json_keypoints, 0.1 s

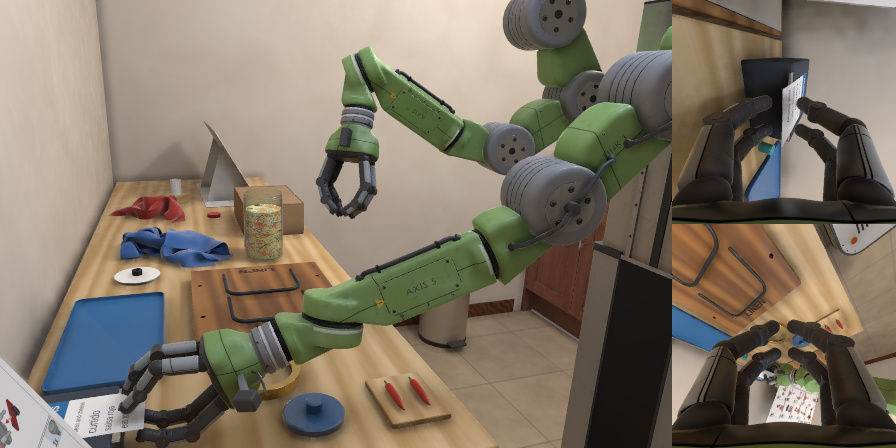R 460 -195 229, 23 27 -94, -77 64 0, 8, tips 18 -12 147, 18 11 147, -18 12 147, -18 -12 146. L 802 90 75, 93 0 -36, 36 -1 93, 26, tips 18 21 146, 18 -21 147, -18 -21 146, -18 21 146. Base. Camera 750 657 460, -30 -91 -28, -95 30 2
{"right": {"points": [433.4, -227.5, 341.3, 471.0, -203.9, 229.0, 449.8, -186.2, 229.0], "thumb": [18.4, -12.1, 146.7], "index": [18.4, 11.5, 146.6], "middle": [-18.4, 12.0, 146.6], "ring": [-18.4, -11.6, 146.2]}, "left": {"points": [690.0, 89.9, 118.1, 810.3, 89.7, 96.7, 793.8, 90.0, 53.7], "thumb": [18.2, 21.1, 146.4], "index": [18.4, -20.9, 146.6], "middle": [-18.4, -21.4, 146.4], "ring": [-18.4, 21.1, 146.3]}, "base": [0.0, 0.0, 0.000]}

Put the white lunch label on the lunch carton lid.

{"right": {"points": [433.4, -227.4, 341.2, 470.9, -203.7, 228.9, 450.0, -186.1, 229.0], "thumb": [18.4, -12.4, 146.7], "index": [18.4, 11.8, 146.7], "middle": [-18.4, 12.2, 146.9], "ring": [-18.4, -12.2, 146.6]}, "left": {"points": [690.1, 89.8, 118.3, 809.0, 89.5, 93.2, 795.2, 89.7, 57.4], "thumb": [18.2, 17.1, 146.4], "index": [18.4, -15.9, 146.6], "middle": [-18.4, -17.4, 146.4], "ring": [-18.4, 17.1, 146.3]}, "base": [-0.1, 0.2, 0.000]}
